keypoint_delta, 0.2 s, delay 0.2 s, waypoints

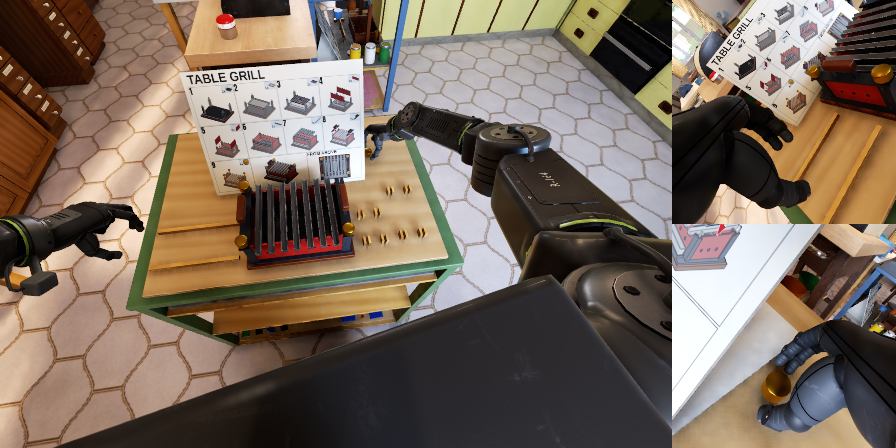R 98 599 612, -25 96 -10, -46 -3 88, 40, tips 12 13 104, 20 66 105, 6 66 105, -9 34 55, -18 32 50. L -362 417 214, 3 99 10, -30 10 -95, 40, tips 13 -13 104, 20 -66 105, 5 -66 105, -9 -34 55, -18 -32 50. Base. Head -18 59. Camera 630, 0 86 51, 100 0 0

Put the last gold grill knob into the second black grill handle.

R500502499499501506503500498t500502500i500498500m500499500r500500499l500500500 L501500499498501496500500505t500500500i500500500m500499500l500500500 B500500500
